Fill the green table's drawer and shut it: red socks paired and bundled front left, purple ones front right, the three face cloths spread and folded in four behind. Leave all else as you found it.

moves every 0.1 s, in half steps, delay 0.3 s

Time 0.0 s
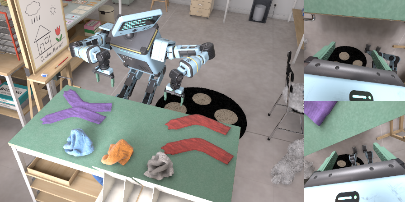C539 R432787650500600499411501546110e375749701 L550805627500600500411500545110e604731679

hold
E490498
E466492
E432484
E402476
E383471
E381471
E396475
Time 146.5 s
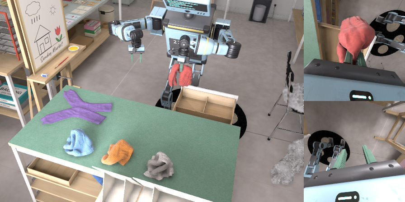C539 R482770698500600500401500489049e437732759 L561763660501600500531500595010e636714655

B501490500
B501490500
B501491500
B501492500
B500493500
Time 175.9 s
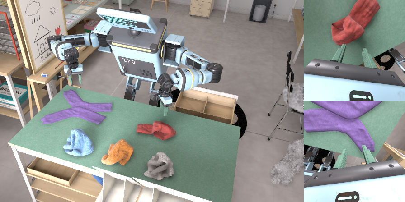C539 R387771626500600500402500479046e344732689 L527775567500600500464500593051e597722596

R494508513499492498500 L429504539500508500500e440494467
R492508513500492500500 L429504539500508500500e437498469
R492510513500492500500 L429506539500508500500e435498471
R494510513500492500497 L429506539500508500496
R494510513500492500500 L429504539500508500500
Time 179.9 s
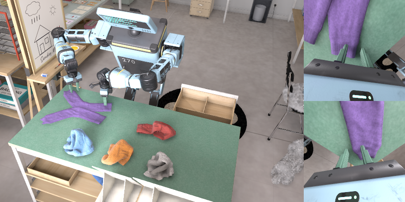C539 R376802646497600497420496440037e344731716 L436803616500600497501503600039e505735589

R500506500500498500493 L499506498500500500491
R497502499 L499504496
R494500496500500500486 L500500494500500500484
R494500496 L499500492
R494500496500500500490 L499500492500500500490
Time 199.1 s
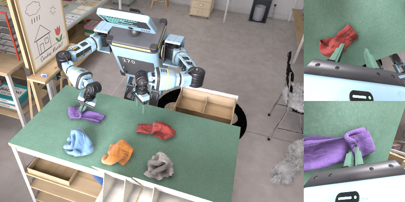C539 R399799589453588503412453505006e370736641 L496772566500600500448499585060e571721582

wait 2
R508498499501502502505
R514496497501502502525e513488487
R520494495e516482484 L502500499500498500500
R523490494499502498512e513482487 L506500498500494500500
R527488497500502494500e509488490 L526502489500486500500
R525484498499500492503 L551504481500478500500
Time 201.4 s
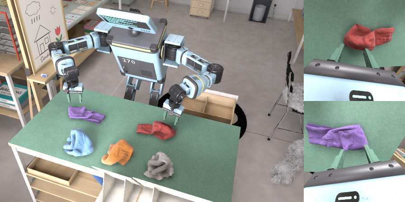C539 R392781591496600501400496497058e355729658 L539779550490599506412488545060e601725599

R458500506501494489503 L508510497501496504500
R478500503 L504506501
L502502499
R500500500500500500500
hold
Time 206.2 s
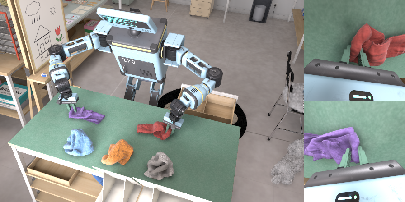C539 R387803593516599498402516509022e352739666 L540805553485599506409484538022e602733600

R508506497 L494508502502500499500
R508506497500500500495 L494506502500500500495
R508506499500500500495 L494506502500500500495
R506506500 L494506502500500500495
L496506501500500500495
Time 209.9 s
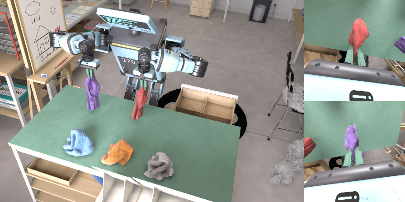C539 R419743602500600500405500531008e362706652 L499743576500600500405500532009e572706585

hold
hold
hold
B498500500
B491500500
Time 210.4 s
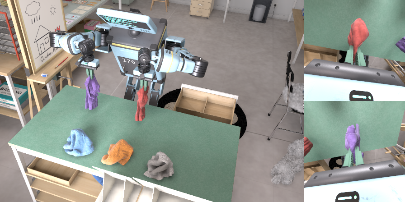C539 R419743602500600500405500531008e362706652 L499743576500600500405500532009e573706585

B481501501
B470502501
R504496505 B461502501
B453502501
B447502502
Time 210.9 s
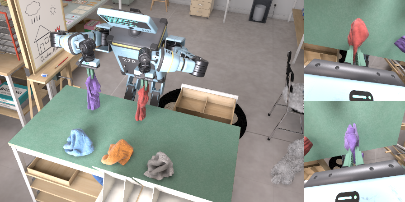C539 R419743604500600501405500531008e363706656 L500744577501600501405500532009e574706588

B441503502
B437503502
B435503502
B434503502
B434503502
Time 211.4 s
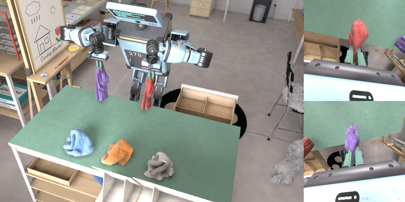C539 R430743630500600501405500530008e373706680 L511743604500600500405500531009e584706614

B435503502
B439503502
B445502502
B451502502
B458502501
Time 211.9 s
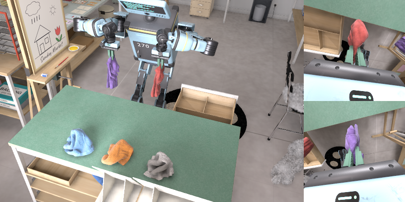C539 R443743661500600501404500529008e387706713 L524743636500600500405500530009e598706649

B466502501
B475501501
B485500500
hold
B500502500
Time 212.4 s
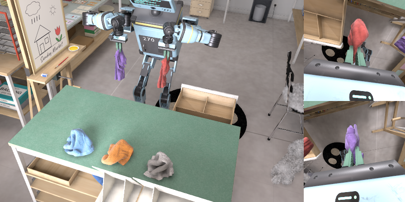C539 R454743688500600500404500529008e396706737 L535743664500600500405500530009e608706674

L499502496 B501505500
B500507500
B499509500
B499512500
B499515500
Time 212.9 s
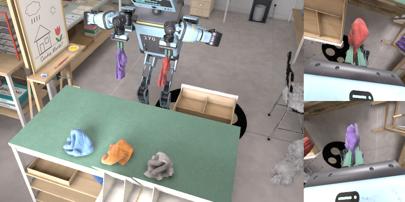C539 R456743691500600501404500529008e398706740 L537743666501600500405500530009e610706677

B499518501
B499520501
B499522500
B499524500
B499526500
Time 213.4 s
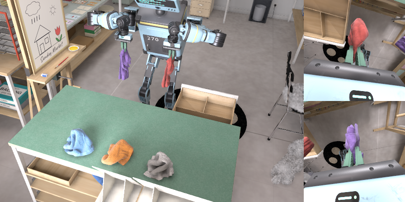C539 R463743689500600500404500529008e405706738 L544743665500600500404500530009e617706675

B499528500
B499530500
B499532500
B498533500
B498535500
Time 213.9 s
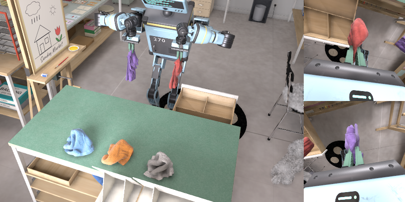C539 R476743685500600500404500528008e419706734 L558743661500600500404500530009e631706671

B499535500
B499537500
B498538501
B498538501
B499538500
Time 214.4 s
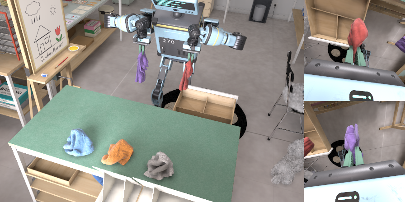C539 R495743681500600500404500528008e437706729 L576743656500600500404500530009e649706667

B499539500
B498539500
B498539500
B499539500
B499538501
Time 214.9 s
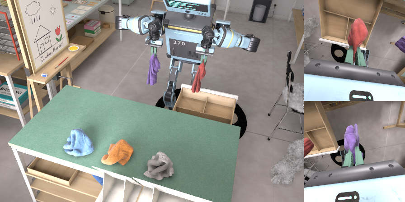C539 R515743675500600500404500528008e457706723 L596743651500600500404500529009e669706661

B498538500
B498537500
B499535500
B499534501
B499533500
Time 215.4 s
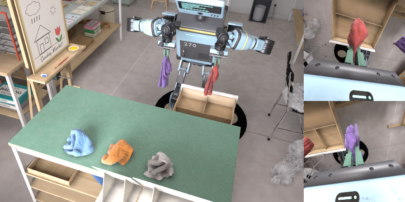C539 R536743669500600501404500528008e478706718 L617743645500600500404500529009e690706656

B499531500
B498530500
B498528500
B499526500
B499524500
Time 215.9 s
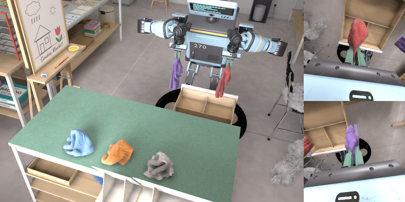C539 R554743664500600501404500528008e496706713 L636743640500600500404500529009e709706651

B499522500
B500519500
B500516501
B499514501
B499512500
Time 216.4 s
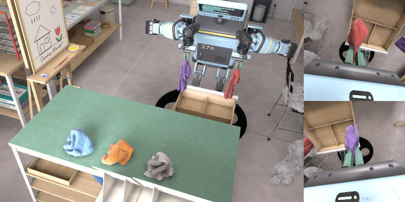C539 R568743661500600501404500528008e510706709 L649743637500600500404500529009e722706647

B500509499
B500507500
hold
hold
hold
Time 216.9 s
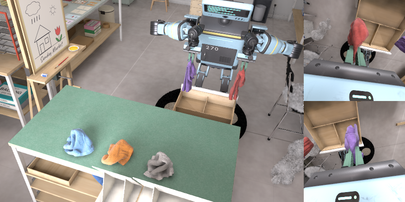C539 R575743659500600500404500528008e517706707 L657743635500600500404500529009e729706645

hold
hold
hold
hold
hold
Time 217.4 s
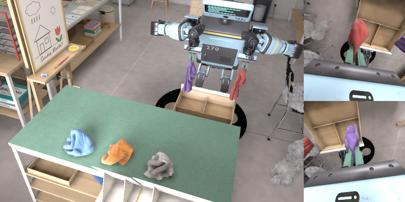C539 R576743658500600500404500528008e518706707 L657743635500600500404500529009e730706645

hold
L498512501
L497524503
L495538506
L494546506
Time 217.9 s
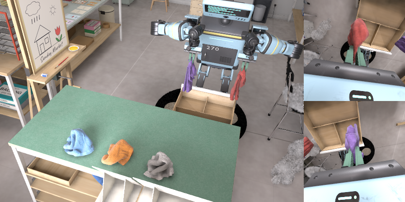C539 R576743658500600500404500528008e518706707 L657743634500600500404500529009e730706645

L494552506
L493552504
L493550504501502502500
L492552507
L492552507e497518497
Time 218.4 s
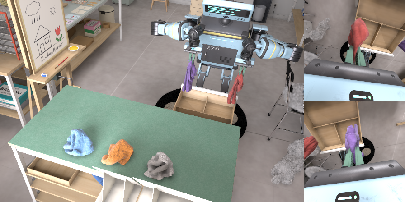C539 R576743658500600500404500528008e518706707 L656754636501600500404501529009e730711644

L489550505
L489550504
L489552504
L489552504498502501500
L489550504
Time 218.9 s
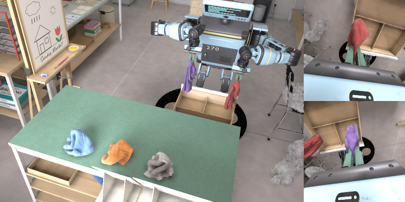C539 R576743658500600500404500528008e518706707 L654768638500600500405500530009e729718643

L489550504
L489552504
L487552504e486520496
L485548505
L481542506499500496500
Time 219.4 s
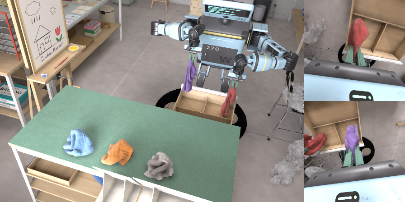C539 R576743658500600501404500528008e518706707 L651781639500600500405500531009e727725642

L475540508497500490500
L468536510496500489500
L464532511496500489500
L462532514496500489500
L459532515497500490500
